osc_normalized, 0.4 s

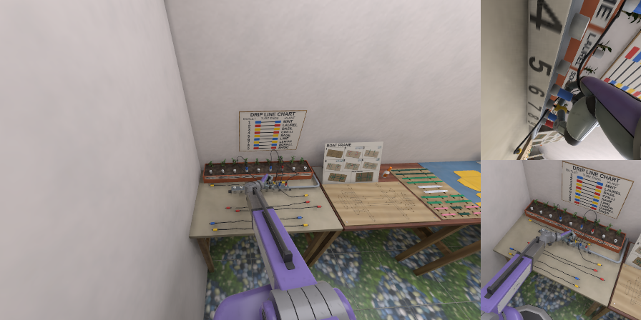R 698 -243 63, -17 -92 -35, 98 -17 -2, 0, tips 16 37 104, 23 58 104, 7 32 70, -8 29 64, -17 31 56. Base. Camera 39 152 894, 74 -17 -64, -23 -97 0

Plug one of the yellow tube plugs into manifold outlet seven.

[-0.008, -0.003, -0.050, 0.000, 0.000, 0.000, 0.99, 0.010, 0.053, -0.038, 0.013, -0.047, -0.053, 0.000, 0.000, 0.000, 0.000, 0.000, 0.000, 0.000, 0.000, 0.000, 0.000, 0.000, 0.000]
